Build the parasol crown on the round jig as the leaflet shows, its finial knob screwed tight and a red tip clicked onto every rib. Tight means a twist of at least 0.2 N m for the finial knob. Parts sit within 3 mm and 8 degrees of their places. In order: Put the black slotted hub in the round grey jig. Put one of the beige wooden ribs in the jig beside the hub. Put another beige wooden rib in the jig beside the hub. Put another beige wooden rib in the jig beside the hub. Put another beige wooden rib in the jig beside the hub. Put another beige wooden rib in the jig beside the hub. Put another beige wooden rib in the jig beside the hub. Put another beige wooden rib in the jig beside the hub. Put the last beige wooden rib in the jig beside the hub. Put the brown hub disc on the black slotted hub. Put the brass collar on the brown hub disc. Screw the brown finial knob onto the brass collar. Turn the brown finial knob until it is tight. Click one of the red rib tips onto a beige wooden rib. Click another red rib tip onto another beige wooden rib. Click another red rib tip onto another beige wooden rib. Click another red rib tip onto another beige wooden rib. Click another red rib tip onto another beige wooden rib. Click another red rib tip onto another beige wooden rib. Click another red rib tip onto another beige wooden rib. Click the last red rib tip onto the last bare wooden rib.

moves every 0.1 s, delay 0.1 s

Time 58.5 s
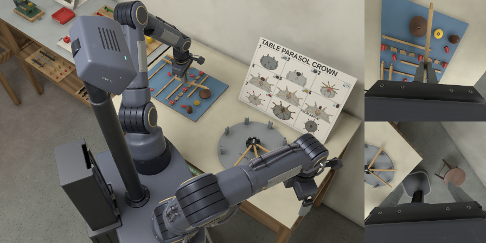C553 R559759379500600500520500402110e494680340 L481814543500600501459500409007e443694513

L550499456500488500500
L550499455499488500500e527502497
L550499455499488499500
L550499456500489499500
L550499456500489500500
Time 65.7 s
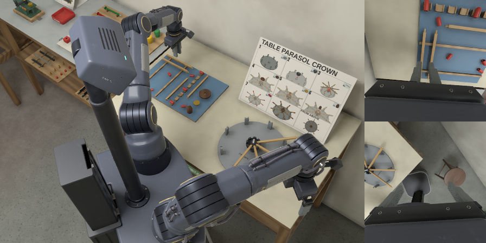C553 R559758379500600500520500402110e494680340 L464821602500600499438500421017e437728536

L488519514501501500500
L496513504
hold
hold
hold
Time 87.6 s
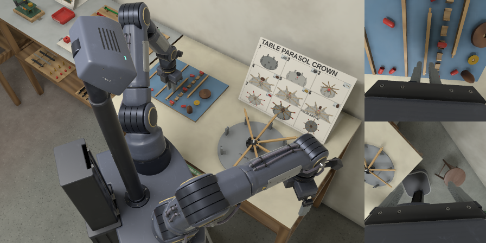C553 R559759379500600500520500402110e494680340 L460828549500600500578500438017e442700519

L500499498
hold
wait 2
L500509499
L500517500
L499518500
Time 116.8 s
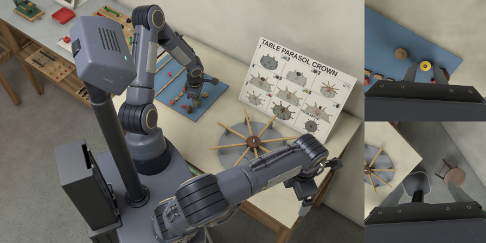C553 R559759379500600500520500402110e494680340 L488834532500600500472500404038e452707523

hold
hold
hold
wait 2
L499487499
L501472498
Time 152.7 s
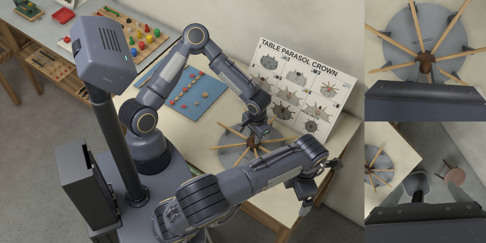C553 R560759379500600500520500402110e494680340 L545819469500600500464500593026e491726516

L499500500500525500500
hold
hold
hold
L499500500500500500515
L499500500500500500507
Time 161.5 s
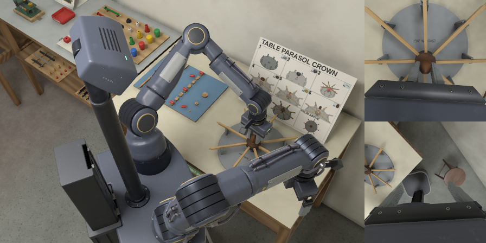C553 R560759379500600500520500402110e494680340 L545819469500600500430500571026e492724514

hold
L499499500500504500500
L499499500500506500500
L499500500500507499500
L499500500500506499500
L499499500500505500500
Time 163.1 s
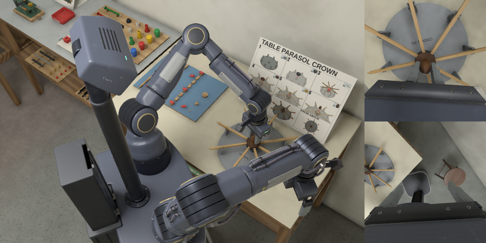C553 R559759379500600500520500402110e494680340 L545819469500600500447500585026e491725514

hold
L499499499500501500500
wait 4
L498499499
hold
hold
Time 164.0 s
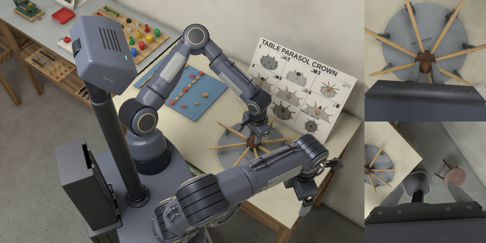C553 R560759379500600500520500402110e494680340 L545819469500600500450500586026e491726515

L498499499500504500500
L498499499500507500500
L499499499500508500500
L499499499500507500500
hold
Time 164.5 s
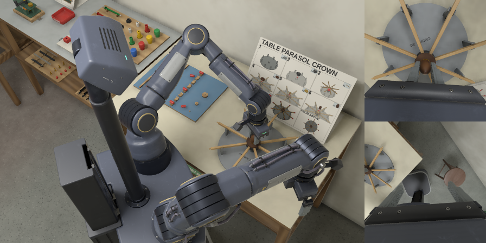C553 R559759379500600500520500402110e494680340 L544819469500600500457500591026e491726515

hold
L499499499500503500500
L499499499500505500500
L499499500499506500500
L499499500499505500500
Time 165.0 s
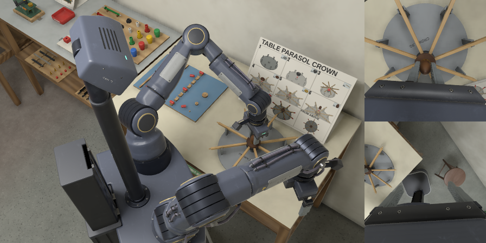C553 R560759379500600500520500402110e494680340 L544819469499600500463500593026e491726515

L500499500500504500500
hold
hold
L499499499500496499500
L499499499500492499515
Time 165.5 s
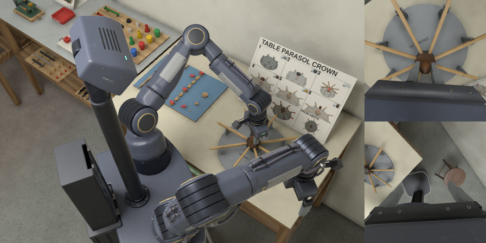C553 R560759379500600500520500402110e494680340 L544819469499600500463500593026e491726515

L499499499500493499510
L500499500500497500500
hold
L499498500
L498487500
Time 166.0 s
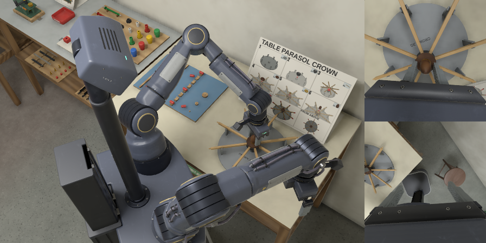C553 R560759379500600500520500402110e494680340 L545819469500600500457500591036e492726515

L497475502
L489468511500499500500
L480470522500497500500e468481512
L468480535500493500500e457482517
L461491544500489500485e450483517
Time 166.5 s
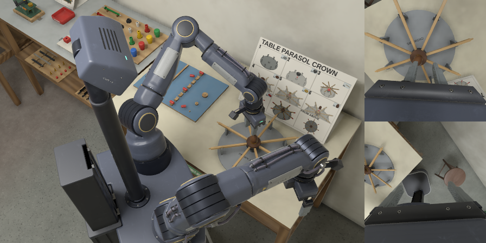C553 R560759379500600500520500402110e494680340 L537806477500600500453500588036e479717519

L457498549500485500500
L457499548500483500500
L458499547500481500500
L457499548500479501500
L457500549500478501500e455486496
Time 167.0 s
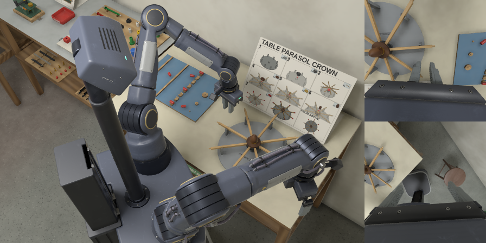C553 R559759379500600500520500402110e494680340 L516805503500600500428500569021e452707523

L458500547500478500500e459488494
L458500548500476500500e463488491
L459499547500476500500e469489489
L458499548501475500500e473491489
L458499547501476500500
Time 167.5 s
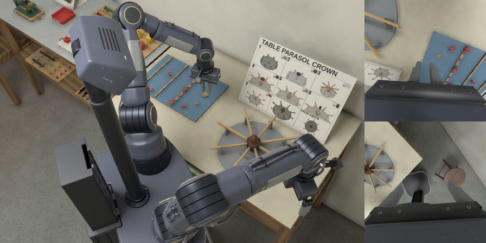C553 R559759379500600500520500402110e494680340 L496805529501600500406501533021e433701519

L458499547500476501500
L457500548500476501500
L458500548500476500500
L458500547501478500500
L458502547501479500500
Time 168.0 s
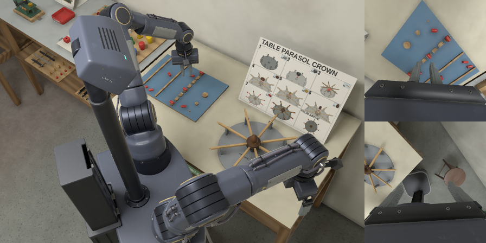C553 R559759379500600500520500402110e494680340 L475805555501600500400500491021e424701517

L458506546500480500500e486516510
L461516543500482500500e487524516
L464527539501484501500e490528519
L474537529501487501500
L483542519501490500500
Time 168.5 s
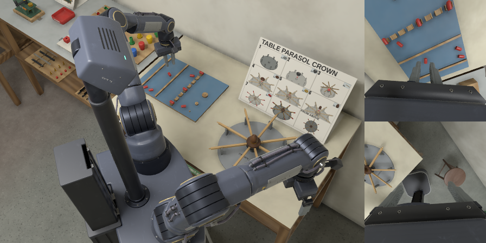C553 R559758379500600500520500402110e494680340 L457816577500600499408500460021e419713526

L493536508501495500500
L497526502501498500500
L499514499
hold
L500499499
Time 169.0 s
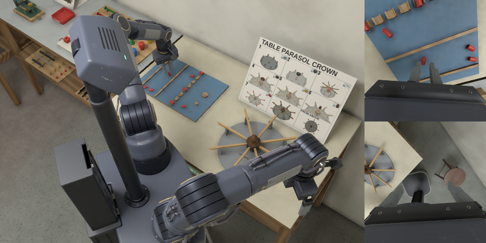C553 R559758379500600500520500402110e494680340 L455829580500600500410500456021e419721530

hold
L500499499
L502504500
L504509500500501500500
L504512500
L501512499
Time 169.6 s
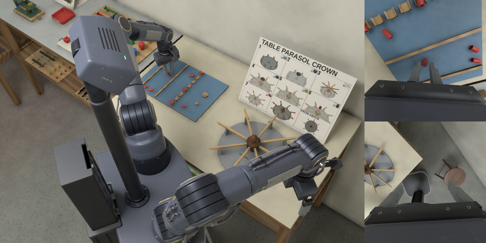C553 R559759379500600500520500402110e494680340 L456832580500600500410500456021e420723532

L499511499
L499508499
L500504499
hold
hold
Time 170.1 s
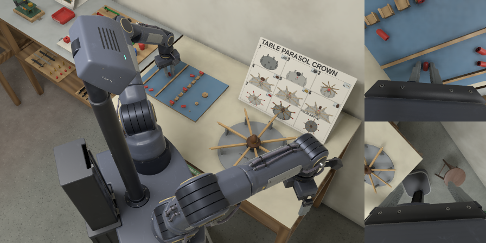C553 R559758379500600500520500402110e494680340 L456836580500600500410500456021e420726533

L499499499500500500479
hold
hold
hold
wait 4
L500485497
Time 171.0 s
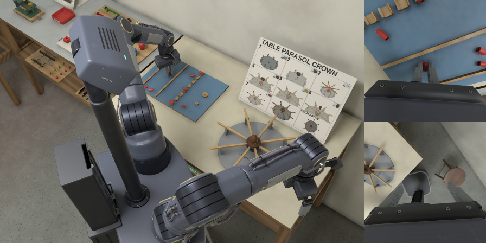C553 R559758379500600500520500402110e494680340 L456836580500600500410500456012e420726533

L502471493500502500500
L507462478500508500500
L513463462500515500500
L518472448500522500500e499465477
L522484440500526500500e501472479
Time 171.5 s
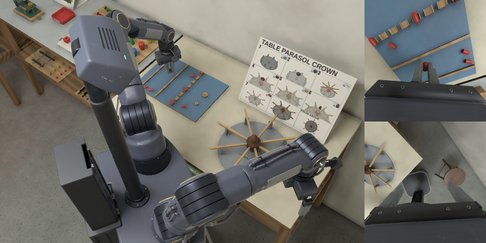C553 R559758379500600500520500402110e494680340 L460821570500600501405500470012e420710524

L523494436499529500500e504478483
L523497436499532500500e507482487
L523499436499534500500e509485490
L523499437500535500500e511489493
L524500435500537500500
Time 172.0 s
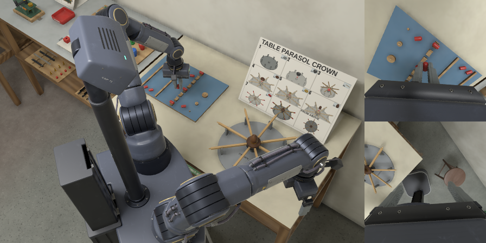C553 R559759379500600500520500402110e494680340 L471819537500600500403500525012e424701517

L523499436500537500500
L523500436499536500500
L522500437499535500500
L522500437499534500500e528511514
L523499436499532499500e536516517
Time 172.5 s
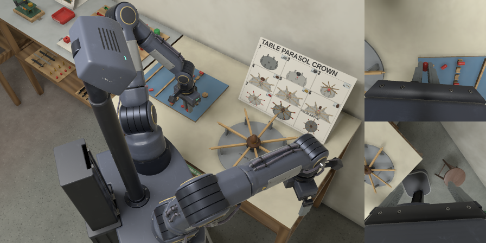C553 R560759379500600500520500402110e494680340 L482819504499600501439499579012e436701519

L523500436499529499500e548520517
L523502437500527500500e560524514
L521507442500522500500e567528508
L518511448499518500500e567530501
L512515464499510500500e553527499
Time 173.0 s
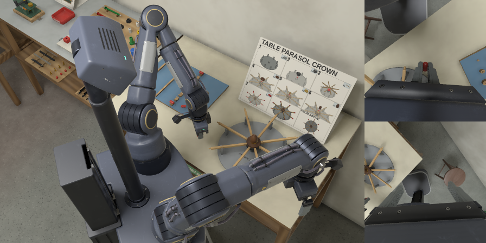C553 R560759379500600500520500402110e494680340 L493821472500600501483499598012e466714524

L507517478e537525499
L502512491500501500500
hold
hold
hold
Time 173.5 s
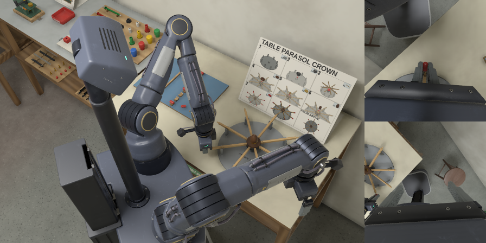C553 R559758379500600500520500402110e494680340 L495826464500600500489500599012e476721523

hold
hold
L500500500
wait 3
L500499500
L501499501
L502499501
L504499501
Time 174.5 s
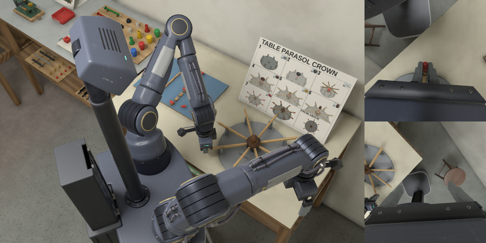C553 R560759379500600500520500402110e494680340 L496826464500600500489500599012e476720523

L505499501
L505500500
L505500500
L506500501
L508499501
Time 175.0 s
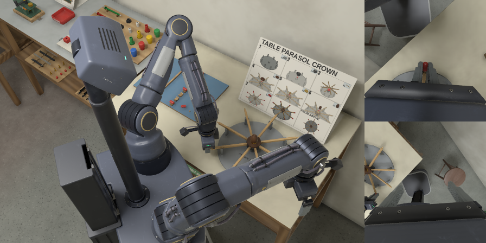C553 R559758379500600500520500402110e494680340 L498826464499600500489500599012e477721523

L509499501
L508499501
hold
L500499500500500499500
hold
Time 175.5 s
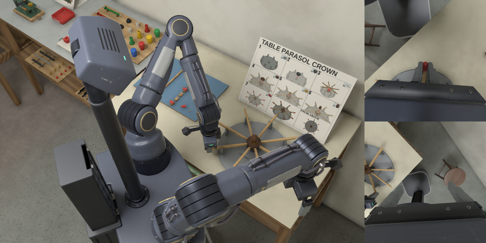C553 R559758379500600500520500402110e494680340 L499826464498600500489500599012e477721523

hold
hold
hold
hold
L500499500501500498500
L499499500501500498514
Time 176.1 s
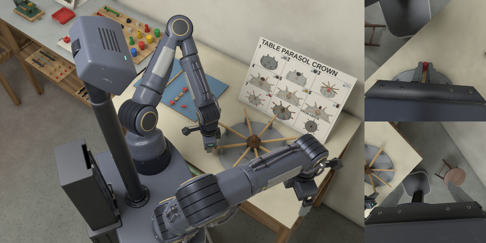C553 R559759379500600500520500402110e494680340 L499826464499600500489500599012e477721523

L499499500500500499510
hold
hold
hold
hold
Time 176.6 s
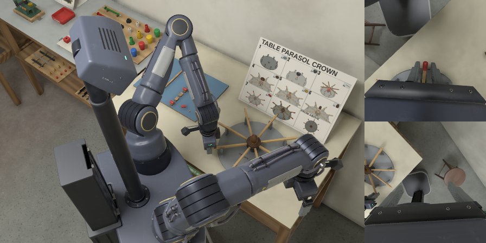C553 R560759379500600500520500402110e494680340 L499826464500600500489500599022e477720523

L499498500
L499488502
L497478508500499500500
L494478527500490500500
L491484547500480500500
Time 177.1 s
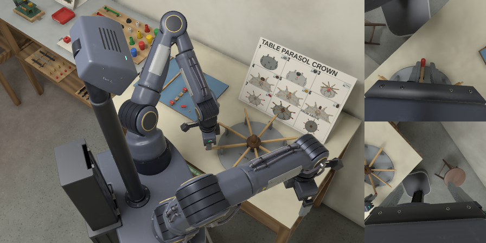C553 R560759379500600500520500402110e494680340 L499819469500600500484500599022e467713523

L489492558500470500500e441480502
L488496561500462500500e448485498
L489499561500456500500e458487495
L489499562501452500500e467489493
L489499558501452500500e476492494
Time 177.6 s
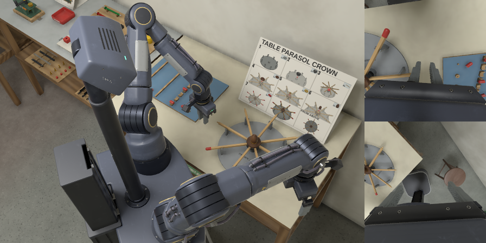C553 R559759379500600500520500402110e494680340 L494817501500600499424500565022e442704522

L489499556501452500500e482495496
L490500555500451500500
L489500556500450500500
L489499556501450500500
L490499556501450500500
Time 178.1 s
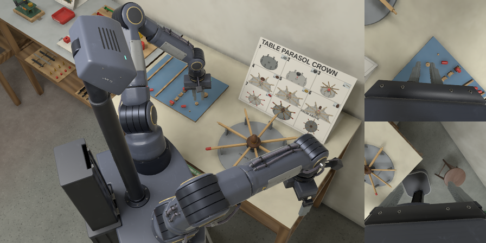C553 R559759379500600500520500402110e494680340 L490817530500600500402500482022e435703522

L490499558500451500500
L489500559500452500500e498514510
L488502561501454500500e500518513
L489505559501459500500
L490512555500465500500
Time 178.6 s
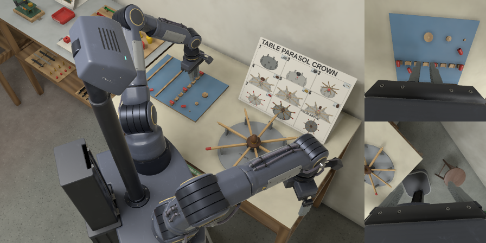C553 R559758379500600500520500402110e494680340 L486818562500600500448500414022e435711527

L492519545500474500500
L494523529501484500500
L498521513501494500500
L499513503
hold
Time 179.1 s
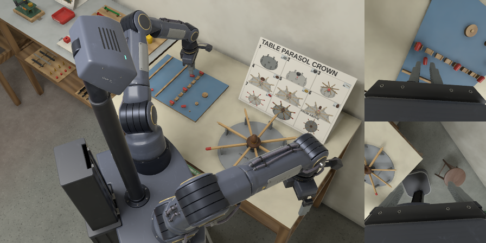C553 R559758379500600500520500402110e494680340 L484828576500600499473500404022e438722534

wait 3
L500499499
hold
L500498498
hold
hold
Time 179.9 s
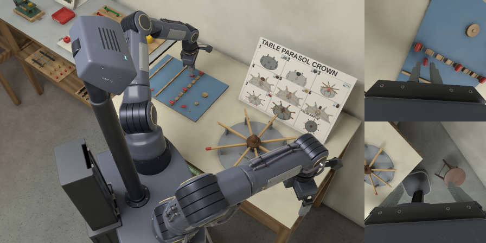C553 R559758379500600500520500402110e494680340 L484828576500600500472500404022e438722534

hold
L499509499
L499518499
L499519499
L499513500
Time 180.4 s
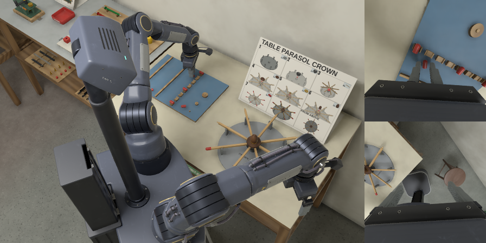C553 R559758379500600500520500402110e494680340 L484834576500600500472500404022e439725535

L499507499
hold
L499499499
L499499499500500500479
hold
hold
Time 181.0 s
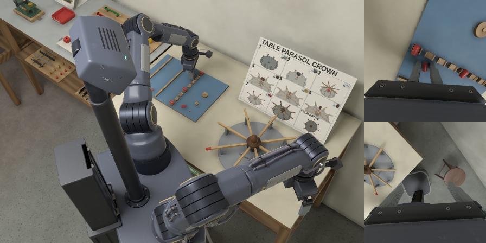C553 R559758379500600500520500402110e494680340 L484836576500600500472500404022e439726536

hold
hold
hold
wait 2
L500485499
L504471496
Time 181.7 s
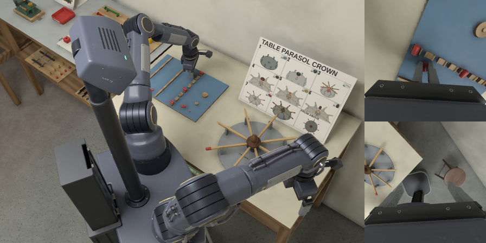C553 R559758379500600500520500402110e494680340 L484836576500600500472500404012e439725535

L515460486501499500500e501475488
L528460474500498500500
L540468464500497500500
L547480458499496500500
L549492455499495500500
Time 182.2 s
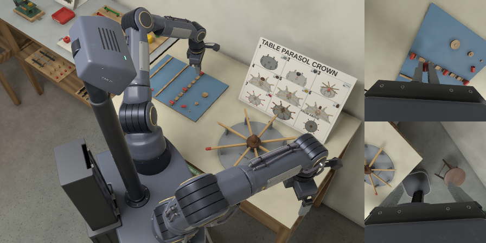C553 R559758379500600500520500402110e494680340 L497818564500600500475501403012e445713528

L550497455500495500500
L552499454500495500500
L550499455500495500500e534504496
L551499454500494500500
L551499455500494499500
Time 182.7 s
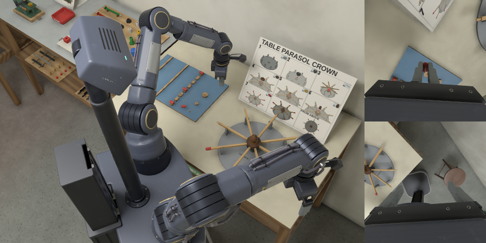C553 R559758379500600500520500402110e494680340 L522817540500600500485500401012e462713525

L551499455500494499500
L551499454500494499500
L550499455500494500500
L551499455500494500500e543515483
L551499455500494500500
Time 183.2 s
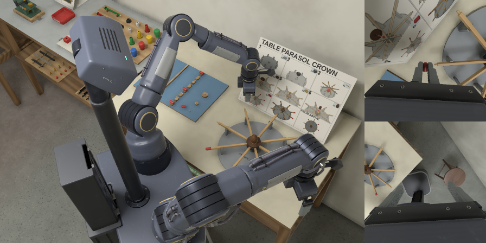C553 R559759379500600500520500402110e494680340 L548817516500600500496500400012e484718516

L550499455500494499500
L551499454500494499500
L551500455500495499500
L551501455500496499500
L550503456500496499500
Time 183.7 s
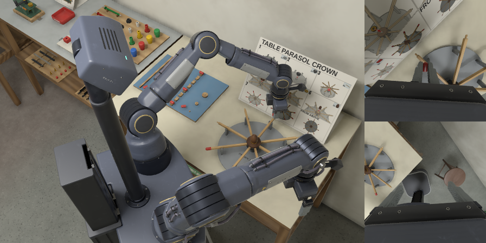C553 R560759379500600500520500402110e494680340 L574817492500600500506500400012e505728500

L546507459500497500500
L539512466500498500500
L526518477500499499500
L512521489
L503514498
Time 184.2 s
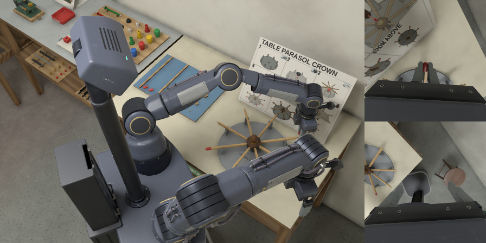C553 R560759379500600500520500402110e494680340 L594824474500600500510500401012e519744482

hold
hold
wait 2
L498499501
L498499502
hold
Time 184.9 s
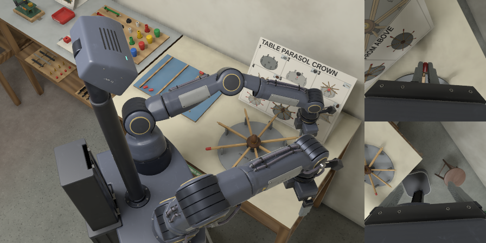C553 R560759379500600500520500402110e494680340 L594826474501600500510500400012e519745482

hold
L498500500
hold
L498499500
hold
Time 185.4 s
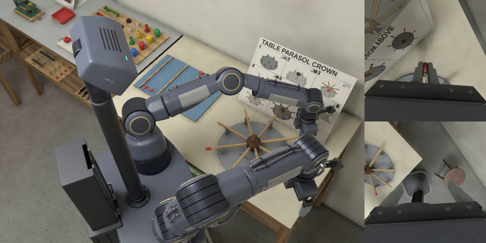C553 R560759379500600500520500402110e494680340 L594826474501600500510500400012e519745482

L497499499
L495499499
L493499499
L492499500e497497507
L493499500e498498506
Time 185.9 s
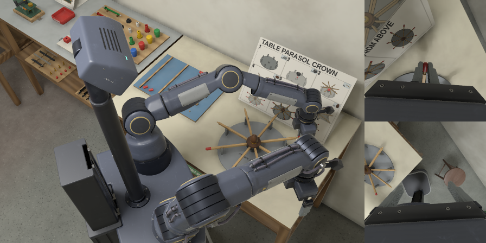C553 R560759379500600500520500402110e494680340 L592826474501600500510500400012e517742484

L493499499e498498505
L492499498
L490499499
L490500499
L492500499
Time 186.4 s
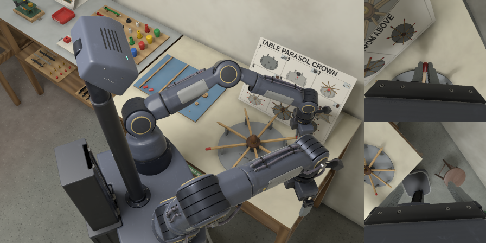C553 R560759379500600500520500402110e494680340 L590826473502600500510500401012e516740487

hold
L498500500500500501500
hold
hold
hold
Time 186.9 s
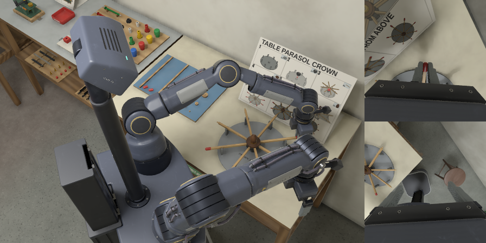C553 R560759379500600500520500402110e494680340 L590826473502600500510500401012e516740486

hold
hold
L498500500500501502500
L499500500500501502514
L499500500500500501510
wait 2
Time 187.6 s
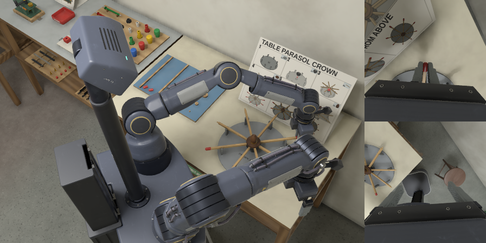C553 R560759379500600500520500402110e494680340 L590826474500600500510500400012e517741485

hold
hold
L499497500
L497486502
L492476507
L478476522500502499500
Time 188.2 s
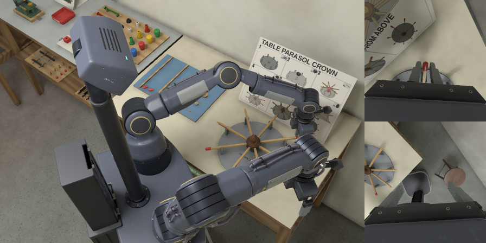C553 R560759379500600500520500402110e494680340 L590823474500600500510500400022e515737487

L463484537500505500500
L454491547500507500500
L451495549500509500500
L451498549500510501500e461484538
L452499549500511501500
